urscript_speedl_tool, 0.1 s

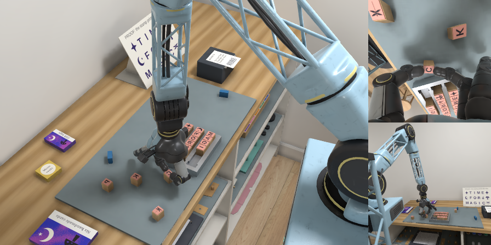R -44 960 827, -2 100 4, -64 -4 77, 19, tips 0 -24 157, 30 119 162, 0 18 160, -30 120 161. Base. Camera 996, 0 67 74, 100 0 0

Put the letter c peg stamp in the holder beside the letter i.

speedl(in_tool([-0.001, 0.000, -0.020, 0.00, 0.00, 0.00]), a=5)
rq_move(249)
set_thumb([0.000, 0.000, 0.000])
set_index([0.000, 0.000, 0.000])
set_middle([0.000, 0.000, 0.000])
set_ring([0.000, -0.027, 0.022])
set_base([0.000, 0.000, 0.00])
